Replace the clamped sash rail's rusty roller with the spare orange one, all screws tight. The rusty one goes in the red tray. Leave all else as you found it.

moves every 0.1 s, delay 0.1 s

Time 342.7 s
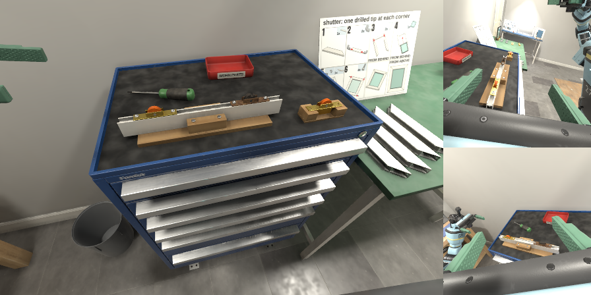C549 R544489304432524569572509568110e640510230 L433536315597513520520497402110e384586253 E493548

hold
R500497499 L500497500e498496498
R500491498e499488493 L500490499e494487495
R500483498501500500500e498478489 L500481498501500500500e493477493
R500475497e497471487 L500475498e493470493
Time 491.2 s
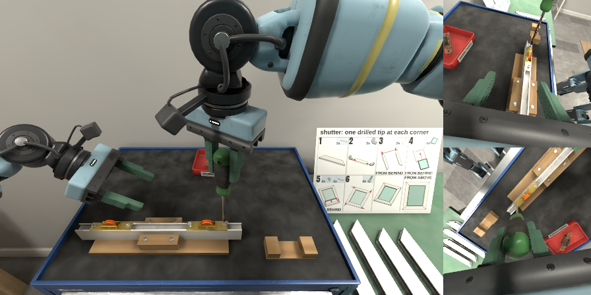C539 R503566311500600499412500547033e578519297 L461588318583556500500500400070e365561262 E500538

R499500500500440501500
R500500500500441501500e499511504
R501500500500441500500
R500500500500442500500
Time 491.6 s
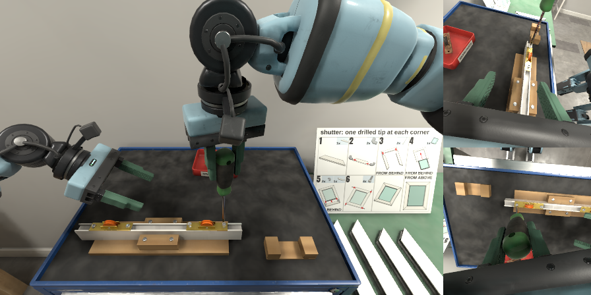C539 R503566311500600499408500460033e578525299 L461588318583556500500500400070e365561261 E500538

R499500500499459500500
R500500500500483500500
hold
R500500500500500500500
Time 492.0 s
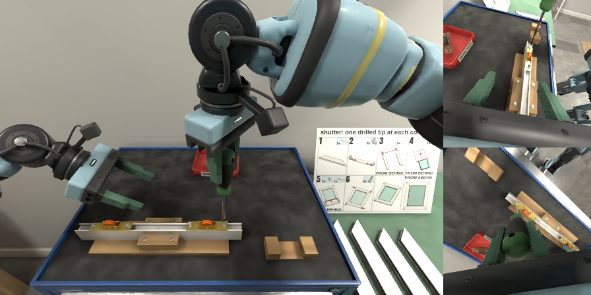C539 R503566311500600500438500422033e577529301 L461588318583556500500500400070e365561261 E500538

hold
R500500500
R501504500
R501510499
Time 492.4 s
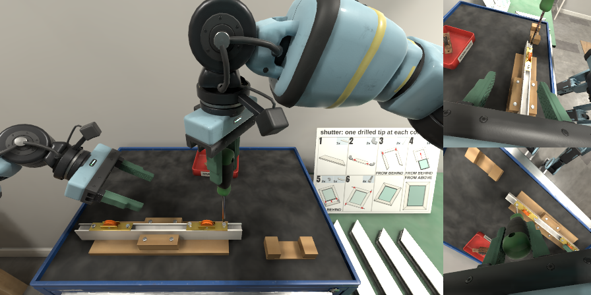C539 R503566311500600499438500422033e577529301 L461588318583556500500500400070e365561261 E500538

R501510499500517500500e503499499
R501505500500542499500e503492497
R500503500500556499500e502490497
R500503500500559499500
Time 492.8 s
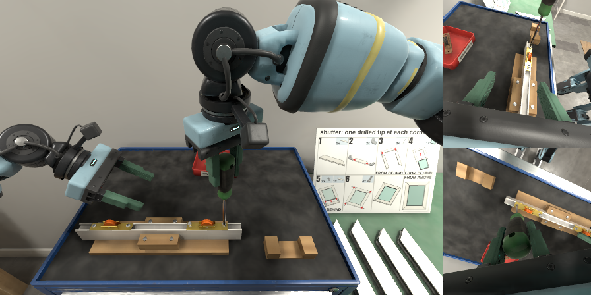C539 R503569311500600499412500453033e578528300 L461588318583556500500500400070e365561262 E500538

R500503500500559499500
R500503499500560499500e502488495
R500503499500560499500
R500503499500559499500
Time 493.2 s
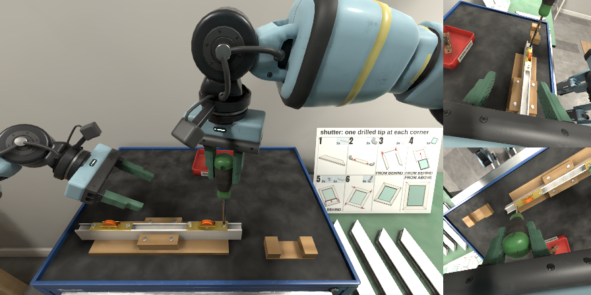C539 R503569311500600499408500540033e578523299 L461588318583556500500500400070e365561262 E500538

R500503500500559499500e501486494
R501503500500559500500
R501503500500560500500
R500503500500560499500e498485493
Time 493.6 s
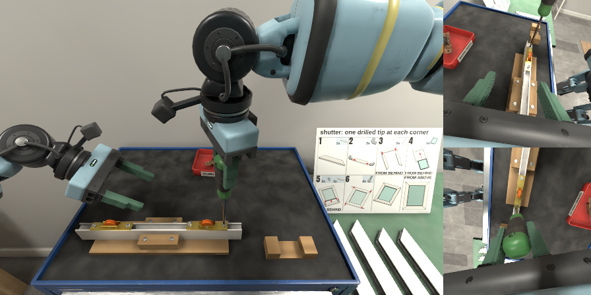C539 R503569311499600500474500597033e579517296 L461589318583556500500500400070e365561262 E500538

R500503500500559499500
R500503500500559499500e496482491
R500503500500559499500
R500503499500559499500
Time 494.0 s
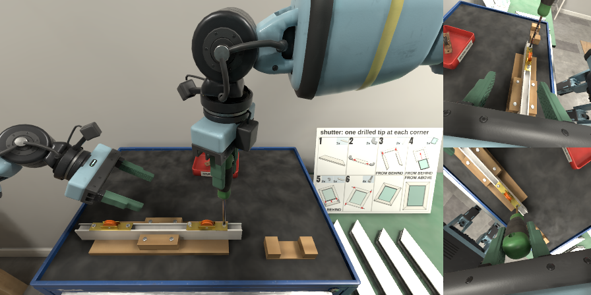C539 R503569311499600500559500581033e578509292 L461588318583556500500500400070e365561261 E500538

R500503499500560499500e493482489
R500503500500559499500
R500503500500559499500
R500503500500559499500e489481487
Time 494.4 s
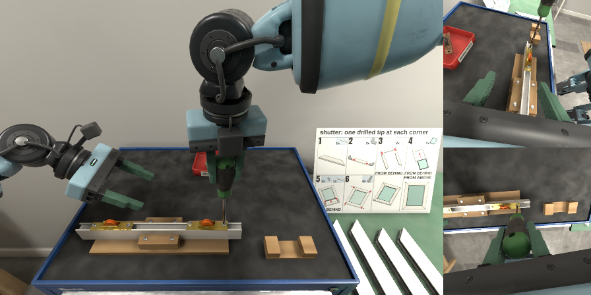C539 R503569311499600501600500504033e576502288 L461589319583556500500500400070e365561262 E500538

R500503500500559499500
R500503500500559499500
R500500500500542499500
R500496499500517499500
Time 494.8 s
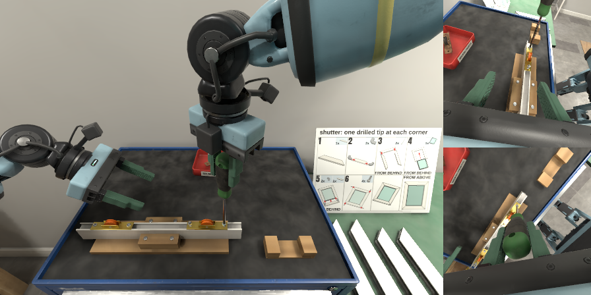C539 R503569312500600500568500427033e571495283 L461589319583556500500500400070e365561262 E500538

R500493500500486500500
R500492500500458500500
R501496500499445500500e511515512
R500499500499442501500e509515512
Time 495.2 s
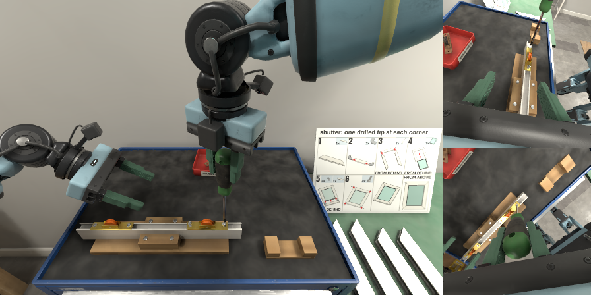C539 R503567311501600500589500454033e572495283 L461589319583556500500500400070e365561262 E500538

R499500500500441501500
R499498500501441501500
R500501500499441500500
R500501500499441500500
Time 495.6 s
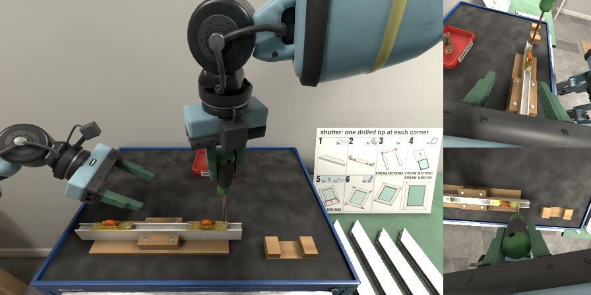C539 R503566311500600501592500540033e576502288 L461588318583556500500500400070e365561262 E500538

R500500500500441501500e505517510
R500500500500441501500
R500500499499441500500
R500501500499441500500e501515508
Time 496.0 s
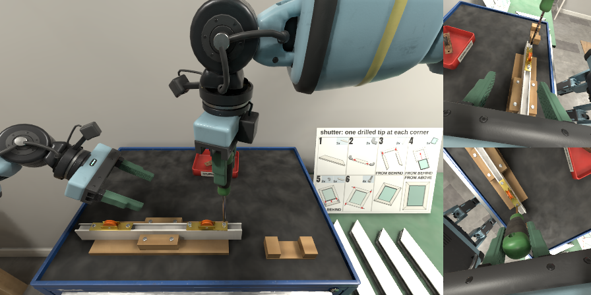C539 R503566311499600500526500597033e578511293 L461588318583556500500500400070e365561262 E500538

R500500500500441501500
R500500500500441501500
R500500500500441500500
R500500500499441500500e498513506
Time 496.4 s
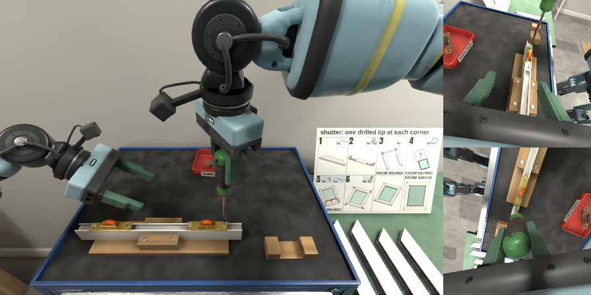C539 R503566310499600500441500580033e579518296 L461588318583556500500500400070e365561261 E500538

R500500500499441500500
R500500500500440500500
R500500500500441500500e498512504
R500500500499441500500
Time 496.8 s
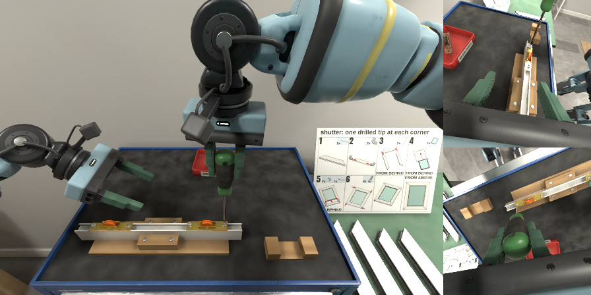C539 R503566310500600499400500504033e578524299 L461588318583556500500500400070e365561261 E500538

R499500500499441500500
R499502500500442501500e498511504
R500500500500458501500
R501499500500483500500
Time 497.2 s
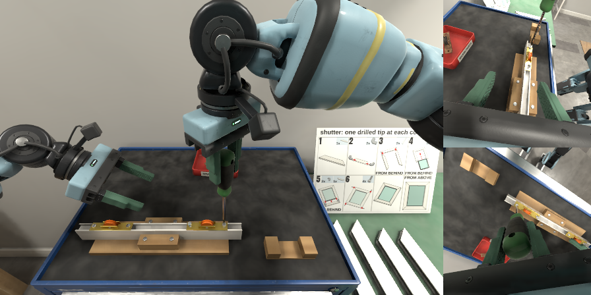C539 R503567311500600499432500427033e577529301 L461589318583556500500500400070e365561262 E500538

hold
hold
R500502501
R500505501
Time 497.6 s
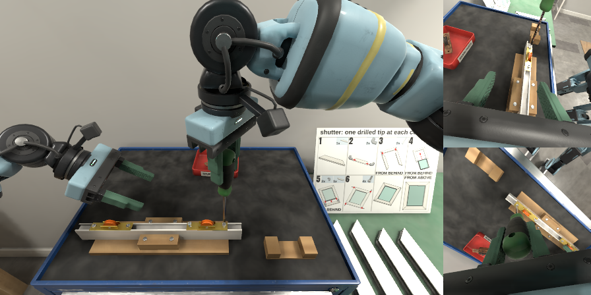C539 R503566311501600499438500422033e577530301 L461588318583556500500500400070e365561262 E500538

R500508500
R500509500500504500500
R500506500500524500500e503486496
R500505500500547499500e503478493
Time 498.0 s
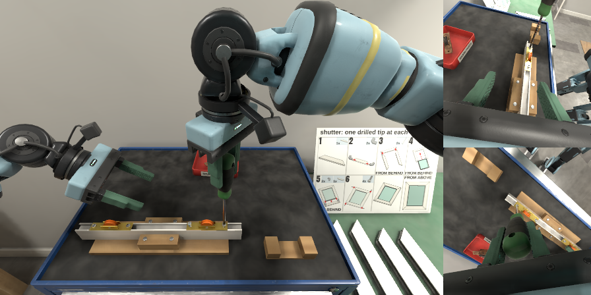C539 R503569311500600499432500426033e577531301 L461588318583556500500500400070e365561262 E500538

R500504500500558499500e502483494
R500504500500559499500e502487495
R500504500500560499500
R500504500500560499500
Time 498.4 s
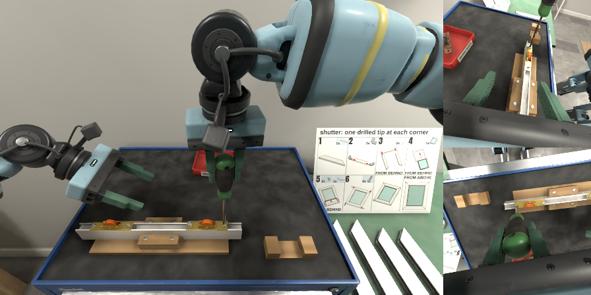C539 R503569311500600499400500502033e578523299 L461589318583556500500500400070e365561262 E500538

R500504500501556499500
R500504500501553499500
R500504500500555499500
R500504500500558499500
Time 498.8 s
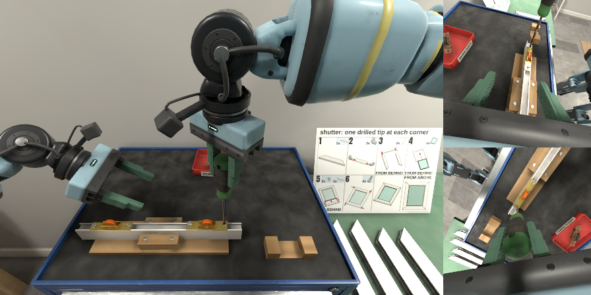C539 R503569311500600499435500576033e578518297 L461589318583556500500500400070e365561262 E500538

R500504500501559499500
R500504500501560499500
R500504500501559499500
R500504500500560499500e497483491
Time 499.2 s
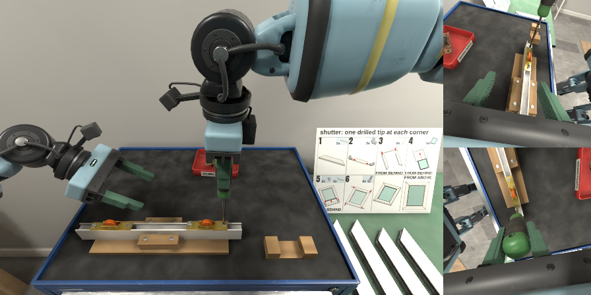C539 R503569311499600500518500598033e578513294 L461588318583556500500500400070e365561262 E500538

R500504500500560499500e497481489
R500504500501559499500e496482489
R500504500501559499500e492482489
R500504500500559499500e492483489
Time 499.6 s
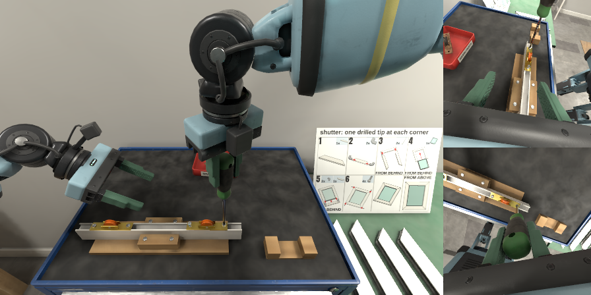C539 R503569311499600500588500547033e576505290 L461588318583556500500500400070e365561262 E500538

R500504500500560499500e491482488
R500504500500560499500e489481487
R500504500500560499500
R500504499501559499500
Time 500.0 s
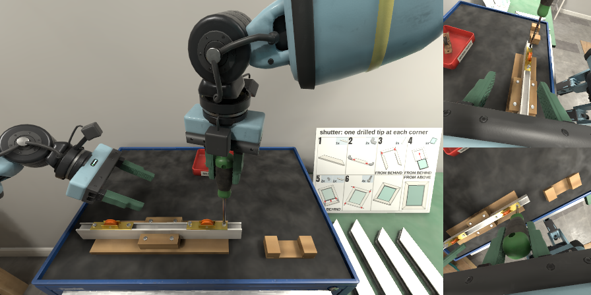C539 R503570312500600500592500461033e573498285 L461589319583556500500500400070e365561262 E500538

R500501500500542499500
R500496500
R500493500500486500500
R500493500500459500500
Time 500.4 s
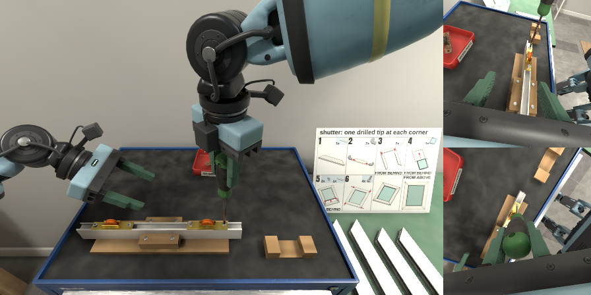C539 R503569312500600500566500425033e570492280 L461589319583556500500500400070e365561262 E500538

R500496500500445501500
R500499500500442501500e510516513
R500500501500441500500
R500500500499441500500
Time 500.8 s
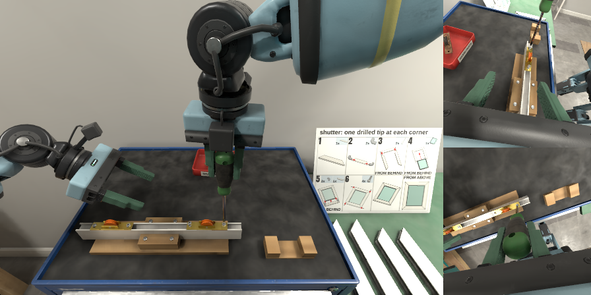C539 R503567311500600501600500497033e574498285 L461589319583556500500500400070e365561262 E500538

R500499500499442501500
R500501500500441501500e505517511
R500501500500441500500
R500500500500441500500
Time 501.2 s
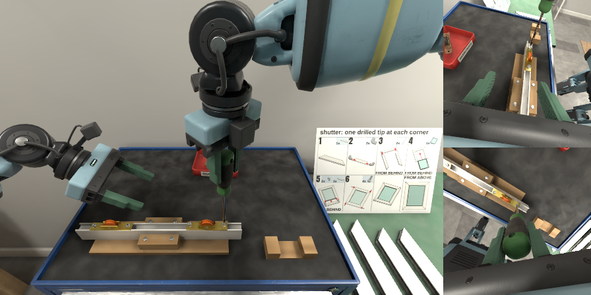C539 R503567311499600500565500576033e577506290 L461588318583556500500500400070e365561262 E500538

R499500500499441501500
R500500500499441501500e502515508
R500500500500443500500
R500500500500446500500e500508504
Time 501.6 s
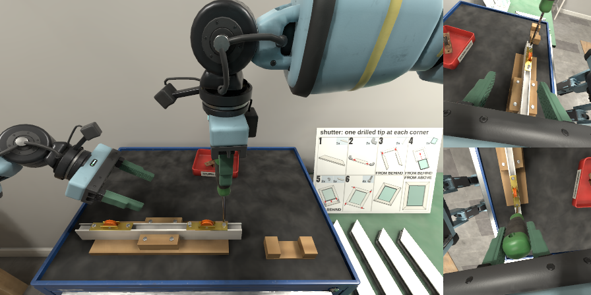C539 R503567311499600500482500598033e578513294 L461589318583556500500500400070e365561262 E500538

R500500499499447500500
R500500500499445500500e500511505
R500501500499441501500
R499500500500440501500
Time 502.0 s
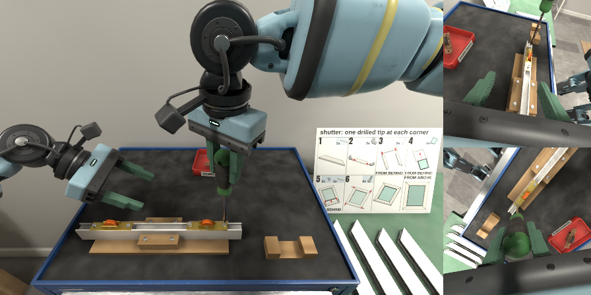C539 R503567311500600499415500553033e578518297 L461588318583556500500500400070e365561262 E500538

R500500500500441500500e498512505
R500500500500442500500
R500500500500441500500
R500501500499441500500e498511504
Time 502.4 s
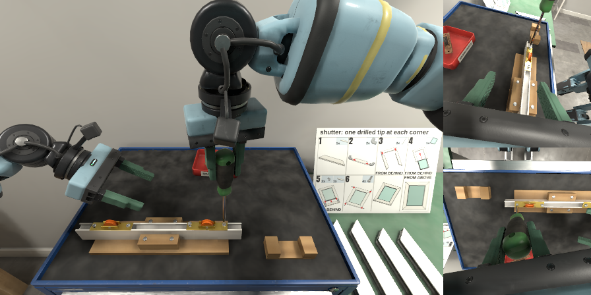C539 R503567311500600500406500466033e578524299 L461588318583556500500500400070e365561262 E500538

R500500500499452500500
R500499500500476500500
R500500500500494500500
hold
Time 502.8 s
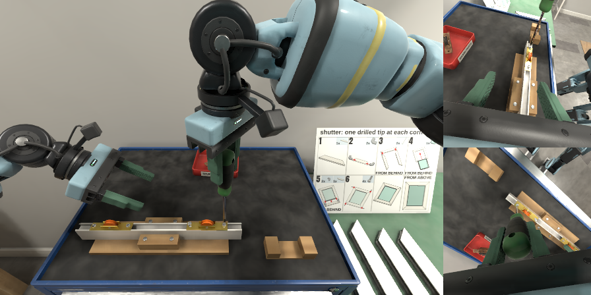C539 R503567311501600499438500422033e577528300 L461589318583556500500500400070e365561262 E500538

R500500500500500500500
R500503500
R500509499
R500512499500511500500
R500507500500535500500
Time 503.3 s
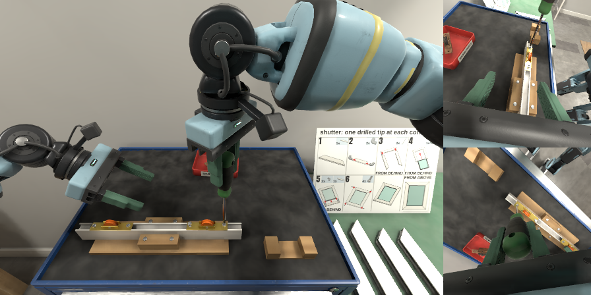C539 R503569311501600499438500422033e577529301 L461589318583556500500500400070e365561262 E500538

R500505500500552500500
R500504500500558499500e502488496
R500504500500560499500e502486495
R500504500500560499500e502488496
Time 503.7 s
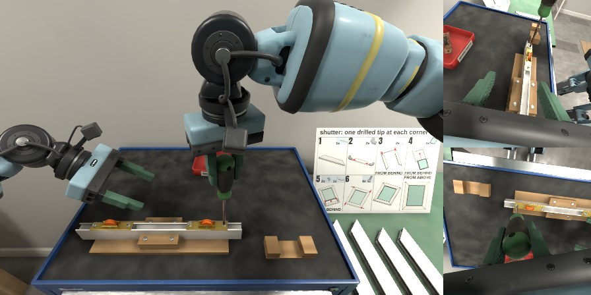C539 R503570311500600499403500477033e578526300 L461589319583556500500500400070e365561262 E500538

R500504500500560499500e501489496
R500504500500560499500e501488495
R500504500500559499500e501487494
R500504500500559499500e500487494
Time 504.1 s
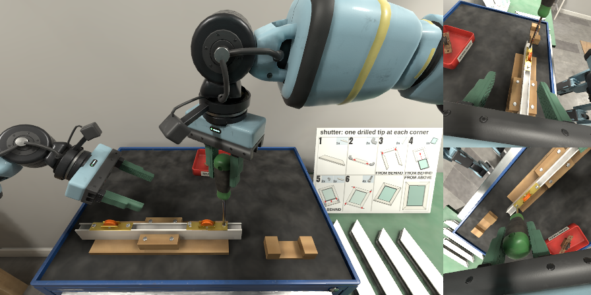C539 R503570311500600499422500563033e578520297 L461588318583556500500500400070e365561262 E500538

R500504500500560499500e499486494
R500504499500560499500e499485493
R500504499501560499500e498484492
R500504499501560499500e496483491
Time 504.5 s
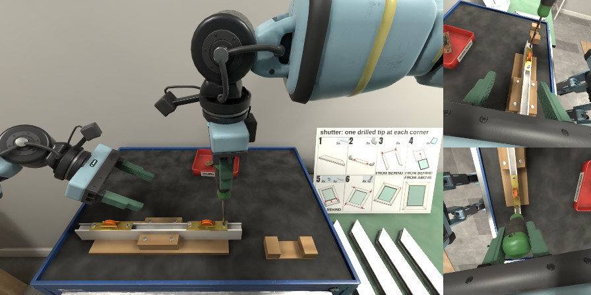C539 R503569311499600499500501600033e578513294 L461589318583556500500500400070e365561262 E500538

R500504500500559499500e495485492
R500504500500559499500e494484491
R500504500500560500500e494482489
R500504500500560500500
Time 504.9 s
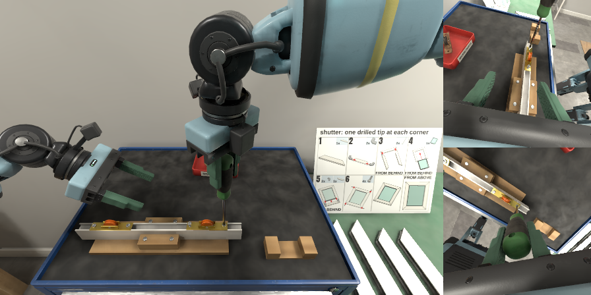C539 R503570311500600501578500563033e576506290 L461589318583556500500500400070e365561262 E500538

R500504500500560499500
R500504500500560499500
R500504500500560499500
R500504500500559499500e487481484
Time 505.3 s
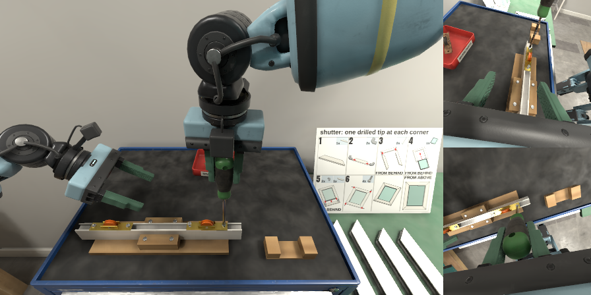C539 R503570311500600500597500477033e573498285 L461588318583556500500500400070e365561262 E500538

R500502500500548500500
R500497500500526500500
R500494499500496500500
R499493500500466500500
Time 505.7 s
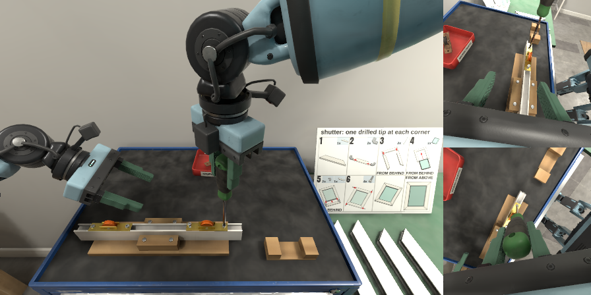C539 R503569310500600500563500422033e570491279 L461588317583556500500500400070e365561261 E500538

R500495500500448500500
R500498500500442500500
R500500500500441501500e509516513
R500501500499441501500
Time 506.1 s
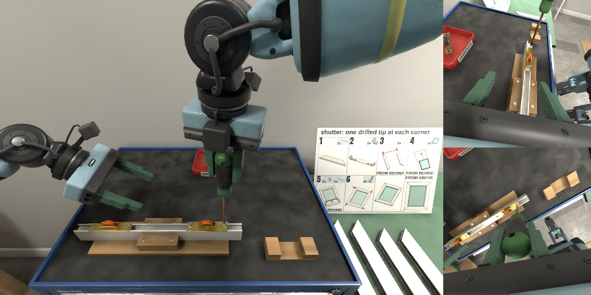C539 R503566310500600501598500478033e574497284 L461588318583556500500500400070e365561261 E500538

R500500500499441500500
R500501500500441500500
R499500500500441501500e505517510
R500500500499441501500
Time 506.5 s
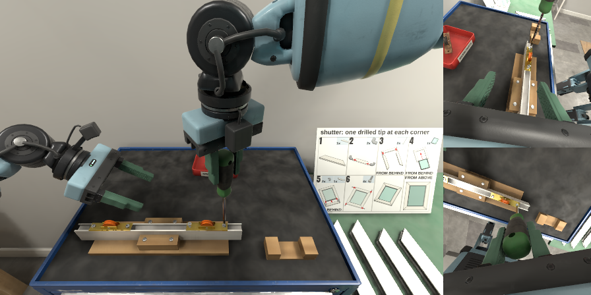C539 R503567310500600500578500563033e577505290 L461588318583556500500500400070e365561261 E500538

R500500500499440500500
R500502500499441500500e501516509 L500502500
R499500500500441501500
R500500500500441501500
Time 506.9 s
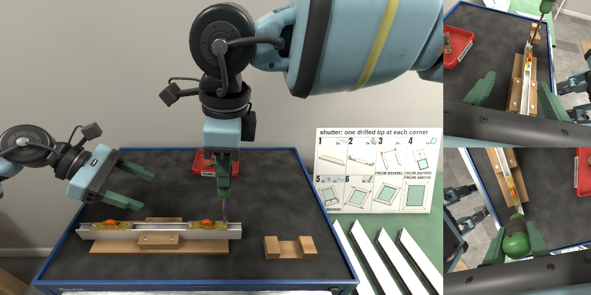C539 R503567311500600499499501600033e578513294 L461589319583556500500500400070e365561262 E500538

R500500500500441500500
R500500500499441500500e499513506
R500500500499441500500
R500500500500441500500
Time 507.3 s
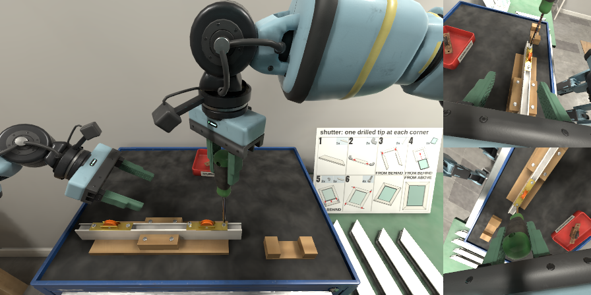C539 R503567311500600499421500561033e578520297 L461588318583556500500500400070e365561262 E500538

R500500500500441501500e498513505
R500500500499441500500
R500500500500441500500
R500501500500441500500e497511504
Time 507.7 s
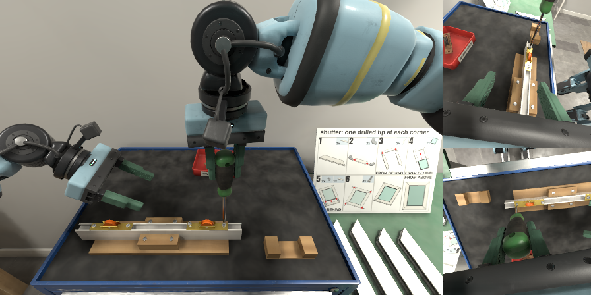C539 R503567311500600499403500477033e578526300 L461588318583556500500500400070e365561262 E500538

R500500500500452500500
R500500500499475500500
hold
R500500500
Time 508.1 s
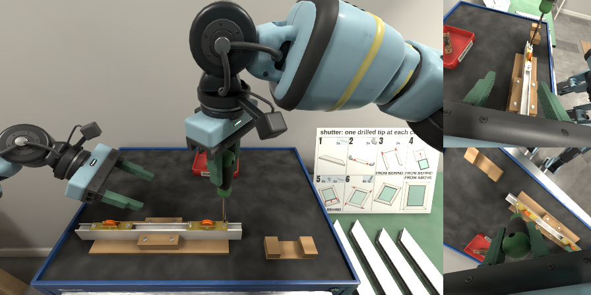C539 R503567311501600499437500422033e577530301 L461588318583556500500500400070e365561262 E500538

R500500500500500500500
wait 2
R500506500
R500511500500504500500
R500509500500525500500
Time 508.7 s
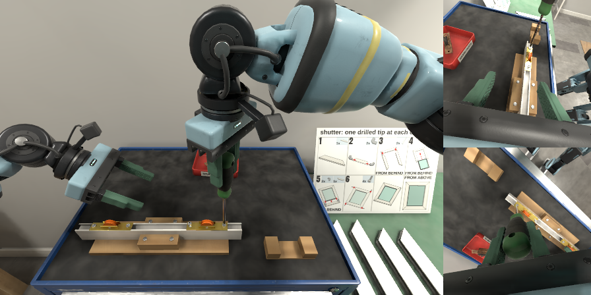C539 R503569311501600499437500422033e577530301 L461588318583556500500500400070e365561262 E500538

R500504500500547500500e503491497
R500503500500557499500e503488496
R500503500500559499500
R500503500500560499500
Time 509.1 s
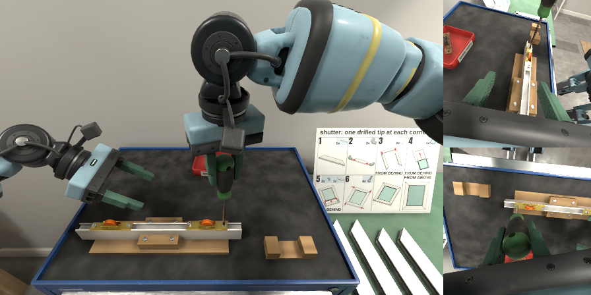C539 R503570311500600499402500480033e578528300 L461589319583556500500500400070e365561262 E500538

R500503499501560499500
R500503499501560500500e502486495
R500503500500559500500
R500503500500559500500
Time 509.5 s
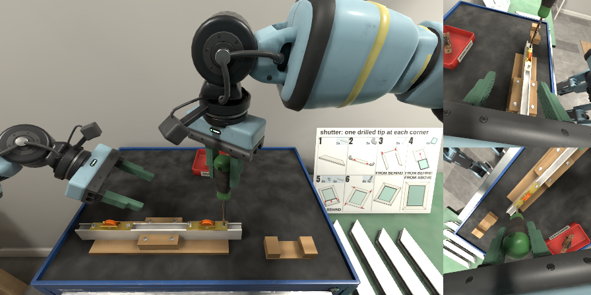C539 R503570311499600499424500564033e579522298 L461588318583556500500500400070e365561262 E500538

R500503500500559499500e500486494
R500503500500560499500
R500503500500560499500
R500503500501560499500e498482491
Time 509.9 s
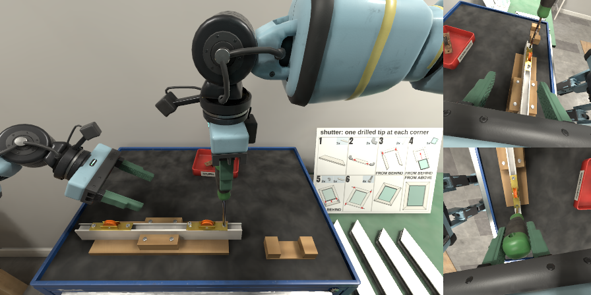C539 R503570311499600499503501600033e579516296 L461588318583556500500500400070e365561262 E500538

R500503500501559499500
R500503500501559499500
R500503500500560499500
R500503500500560499500e495483490
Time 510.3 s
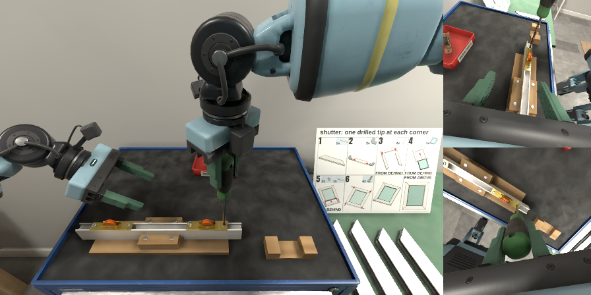C539 R503570311499600500580500560033e578509292 L461589318583556500500500400070e365561262 E500538

R500503500500559499500
R500503500501560499500e492480487
R500503500501560499500
R500503500500560499500
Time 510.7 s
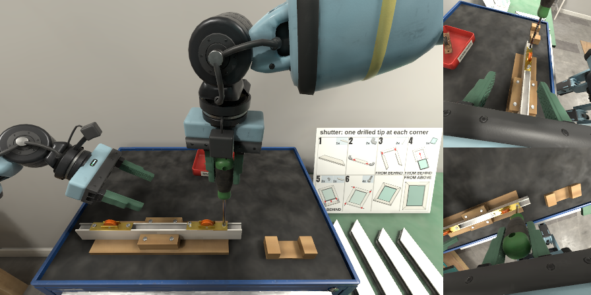C539 R503570311500600500597500475033e575501288 L461589319583556500500500400070e365561262 E500538

R500503500500555499500
R500499500500534499500
R500494500500508500500
R500492500500478500500e503502501
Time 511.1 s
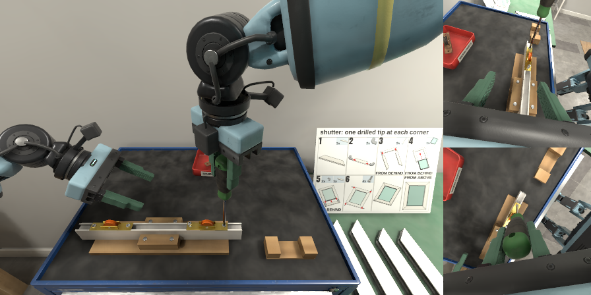C539 R503570311500600500564500423033e572495283 L461589318583556500500500400070e365561262 E500538

R500494500500453500500e507510508
R500497500500443500500e509516513
R500497501500441501500
R500502500499441501500
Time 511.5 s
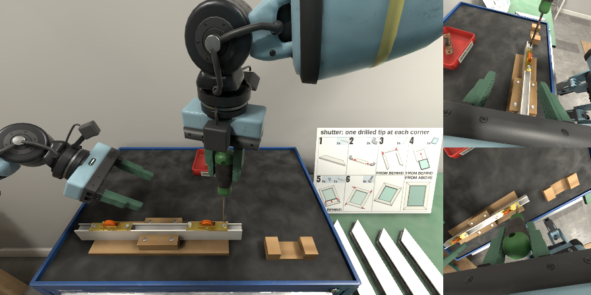C539 R503567311500600501600500492033e575501287 L461588318583556500500500400070e365561261 E500538

R499501500499441501500
R499500500500441500500e504516510
R500500500500442500500
R500500499499441501500
